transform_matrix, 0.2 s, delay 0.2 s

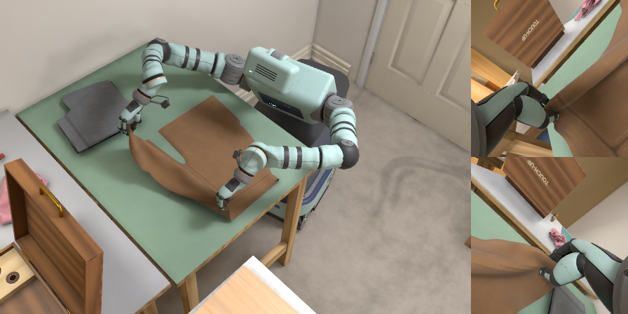R 702 -329 144, 18 -6 -98, 93 -31 19, 0, tips 16 35 102, 18 49 106, 5 47 105. L 747 78 70, 17 -5 -98, -95 26 -18, 0, tips 15 -34 103, 19 -46 107, 3 -38 104. Base. Camera 1471 549 1392, -54 -32 -78, -52 85 1
right matrix: 0.320 0.930 0.179 0.702 0.947 -0.315 -0.057 -0.329 0.003 0.188 -0.982 0.144; gripper: 0.000; thumb: 0.016 0.035 0.102; index: 0.018 0.049 0.106; middle: 0.005 0.047 0.105
left matrix: -0.260 -0.950 0.172 0.747 -0.966 0.255 -0.049 0.078 0.002 -0.179 -0.984 0.070; gripper: 0.000; thumb: 0.015 -0.034 0.103; index: 0.019 -0.046 0.107; middle: 0.003 -0.038 0.104
base: 0.000 0.000 0.000

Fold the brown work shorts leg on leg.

right matrix: 0.316 0.931 0.185 0.694 0.949 -0.311 -0.057 -0.326 0.004 0.194 -0.981 0.148; thumb: 0.018 0.067 0.082; index: 0.015 0.020 0.090; middle: 0.004 0.033 0.098
left matrix: -0.260 -0.948 0.183 0.744 -0.966 0.255 -0.050 0.079 0.000 -0.190 -0.982 0.073; thumb: 0.019 -0.069 0.081; index: 0.014 -0.015 0.088; middle: 0.005 -0.028 0.098
